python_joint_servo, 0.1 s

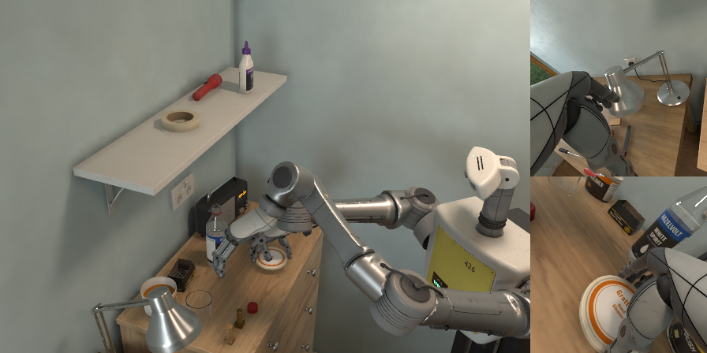R joints 97 23 128 118 -49 -80 -114, 428 -545 39, 3 -1 -100, 95 -30 3, 104, tips 8 -13 131, 25 113 134, 6 115 135, -12 112 131. L joints 106 19 -57 76 65 -101 73, 689 -123 420, 0 0 -100, -100 0 0, 104, tips 9 10 133, 25 -112 135, 7 -113 135, -11 -113 131. Torso joints 801. Camera 1028 793 1211, -34 -80 -50, -92 38 2
right.servo_j([1.700, 0.397, 2.231, 2.065, -0.856, -1.394, -1.990])
right.gripper.move(0.104)
right.move_thumb(0.008, -0.013, 0.131)
right.move_index(0.025, 0.113, 0.134)
right.move_middle(0.006, 0.115, 0.135)
right.move_ring(-0.012, 0.112, 0.131)
left.servo_j([1.850, 0.335, -0.995, 1.324, 1.129, -1.757, 1.276])
left.gripper.move(0.104)
left.move_thumb(0.009, 0.010, 0.133)
left.move_index(0.025, -0.112, 0.135)
left.move_middle(0.007, -0.113, 0.135)
left.move_ring(-0.011, -0.113, 0.131)
torso.move(0.801)

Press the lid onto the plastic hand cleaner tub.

right.servo_j([1.807, 0.312, 2.204, 2.075, -0.918, -1.318, -1.891])
right.gripper.move(0.096)
right.move_thumb(0.007, 0.003, 0.134)
right.move_index(0.024, 0.104, 0.137)
right.move_middle(0.006, 0.109, 0.136)
right.move_ring(-0.011, 0.108, 0.132)
left.servo_j([1.848, 0.338, -0.994, 1.329, 1.129, -1.758, 1.277])
